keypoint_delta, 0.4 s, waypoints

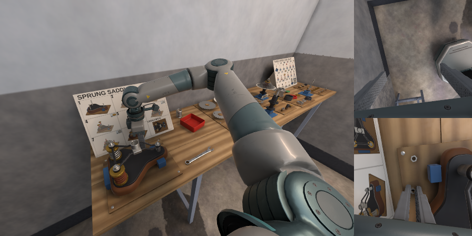R -167 466 438, 0 100 0, 27 0 -96, 12. L -587 302 -131, 1 100 0, 87 -1 49, 128. Base. Head -38 35. Camera 488, 0 57 82, 100 0 0

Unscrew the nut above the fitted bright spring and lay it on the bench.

R501508500503501488496501511 L500500500 B500500500 E500500
